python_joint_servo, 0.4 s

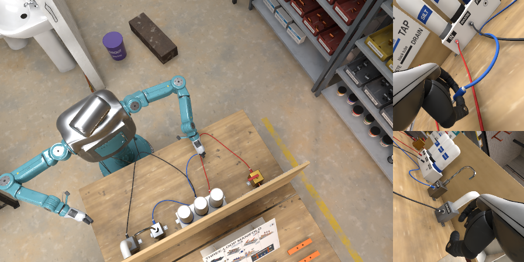R joints 88 98 -70 132 79 -37 11, 483 -335 179, 36 5 -93, 81 48 34, 14, tips 17 27 107, 17 68 108, 6 44 74. L joints 52 83 -48 116 50 -48 34, 531 419 51, 14 14 -98, -98 14 -12, 1, tips 18 -35 105, 19 -57 108, 7 -45 63. Torso joints 202. Base. Camera 1022 73 1897, -32 21 -93, 62 79 -3
right.servo_j([1.535, 1.705, -1.220, 2.300, 1.372, -0.641, 0.183])
right.gripper.move(0.014)
right.move_thumb(0.017, 0.027, 0.107)
right.move_index(0.017, 0.068, 0.108)
right.move_middle(0.006, 0.044, 0.074)
left.servo_j([0.904, 1.453, -0.846, 2.017, 0.877, -0.844, 0.588])
left.gripper.move(0.001)
left.move_thumb(0.018, -0.035, 0.105)
left.move_index(0.019, -0.057, 0.108)
left.move_middle(0.007, -0.045, 0.063)
torso.move(0.202)
base.move(0.000, 0.000, 0.000)

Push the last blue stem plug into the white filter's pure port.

right.move_thumb(0.018, 0.027, 0.107)
left.servo_j([0.919, 1.515, -0.839, 2.006, 1.206, -0.669, 0.134])
left.gripper.move(0.000)
left.move_thumb(0.020, -0.049, 0.098)
left.move_index(0.022, -0.042, 0.099)
left.move_middle(0.007, -0.044, 0.063)
